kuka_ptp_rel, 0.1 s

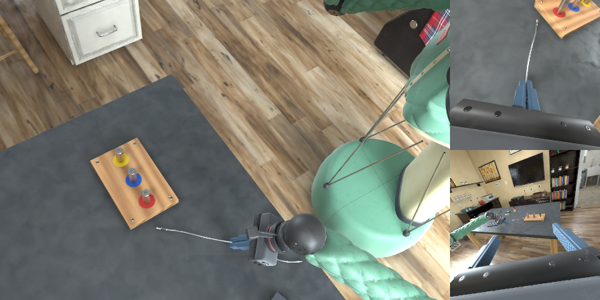R joints 44 20 -19 132 -101 71 -1, 603 8 322, 23 96 -17, 97 -23 0, 110. L joints -46 56 54 127 -119 66 20, 511 693 20, 64 9 -76, 17 -99 3, 1. Torso joints 517. Camera 504 1042 1032, 10 -50 -86, -94 -34 8

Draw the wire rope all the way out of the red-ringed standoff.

L: GRIP(20.2)
